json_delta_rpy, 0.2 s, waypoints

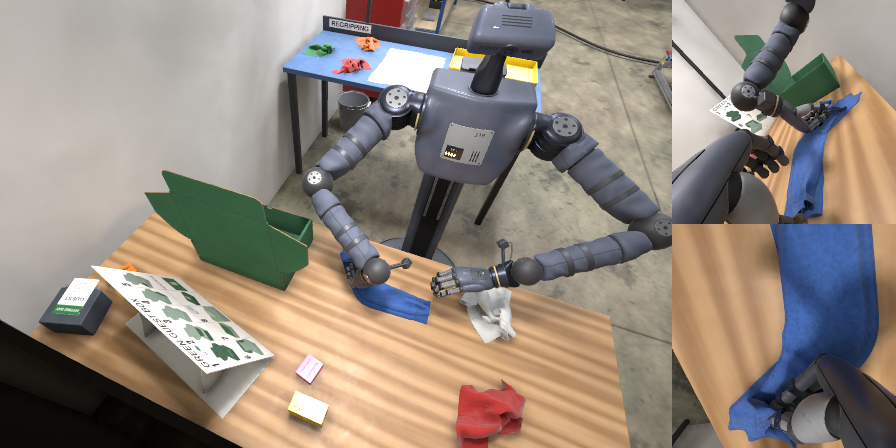R 385 -224 31, -76 -53 -38, 32 21 -93, 0, tips 15 39 125, 22 51 126, 4 50 125, -13 47 122, -28 49 109. L 429 45 93, 10 -41 -91, -23 88 -42, 56, tips 15 -12 124, 21 -83 125, 4 -83 125, -13 -83 122, -28 -84 109. Base. Camera 1003 -134 962, -62 -18 -76, -30 95 2

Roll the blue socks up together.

{"right": {"position": {"x": 2.0, "y": 1.0, "z": -0.1}, "rotation": {"roll": 0.1, "pitch": 0.2, "yaw": 0.0}, "thumb": {"thumb_x": 3.0, "thumb_y": 18.0, "thumb_z": -9.0}, "index": {"index_x": -1.5, "index_y": -5.5, "index_z": -3.5}, "middle": {"middle_x": 0.0, "middle_y": 1.5, "middle_z": -2.0}, "ring": {"ring_x": 0.0, "ring_y": 8.0, "ring_z": 0.0}, "little": {"little_x": -1.0, "little_y": 7.0, "little_z": 0.5}}, "left": {"position": {"x": 0.5, "y": -0.1, "z": -0.2}, "grip": 0.59, "index": {"index_x": -0.4, "index_y": -0.8, "index_z": -0.1}, "middle": {"middle_x": 0.0, "middle_y": 0.2, "middle_z": 0.0}, "little": {"little_x": 0.1, "little_y": -0.1, "little_z": 0.0}}}
